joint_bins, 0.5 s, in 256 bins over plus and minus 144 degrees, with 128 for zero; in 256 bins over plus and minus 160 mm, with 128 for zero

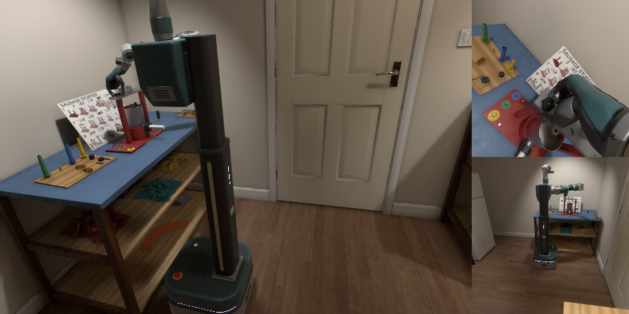R joints 113 73 -114 112 78 -53 29, 533 -268 1057, -1 -1 -100, 97 26 -1, 23, tips 14 20 124, 15 74 126, 6 43 74, -9 40 66, -22 39 59. Torso joints 740. Base. Camera -514 967 1349, 29 -86 -43, -96 -29 -7

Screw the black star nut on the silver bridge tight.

120 124 136 112 163 121 66 63 128 128 128 127 128 128 128 128 128 128 128 128 128 128 128 128 128 128 128
